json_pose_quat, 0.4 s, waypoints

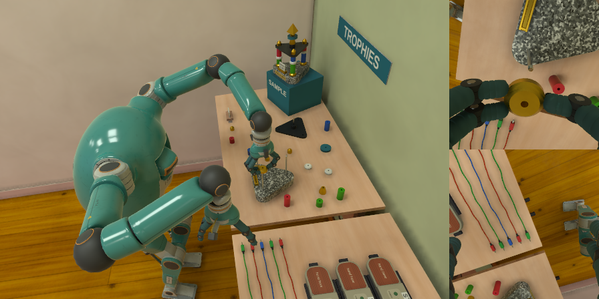R 433 -382 307, 0 1 -100, -99 14 0, 126, tips 0 -75 146, 12 74 147, -12 74 147. L 525 -12 186, -1 0 -100, 91 42 -1, 30, tips 0 25 129, 12 -22 131, -12 -21 131. Base. Camera 560 -848 1056, -15 73 -66, 99 10 -11
{"right": {"position": [0.433, -0.382, 0.307], "rotation": [0.003, -0.655, 0.755, 0.002], "gripper": 0.126, "thumb": [0.000, -0.075, 0.146], "index": [0.012, 0.074, 0.147], "middle": [-0.012, 0.074, 0.147]}, "left": {"position": [0.525, -0.012, 0.186], "rotation": [0.004, -0.539, -0.842, 0.004], "gripper": 0.030, "thumb": [0.000, 0.025, 0.129], "index": [0.012, -0.022, 0.131], "middle": [-0.012, -0.021, 0.131]}, "base": [0.000, 0.000, 0.000]}

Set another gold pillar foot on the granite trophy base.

{"right": {"position": [0.432, -0.383, 0.308], "rotation": [0.004, -0.653, 0.757, 0.002]}, "left": {"position": [0.532, -0.009, 0.186], "rotation": [0.002, -0.521, -0.853, 0.000], "gripper": 0.015, "thumb": [0.000, 0.017, 0.125], "index": [0.012, -0.014, 0.128], "middle": [-0.012, -0.014, 0.128]}, "base": [0.000, 0.000, -0.001]}
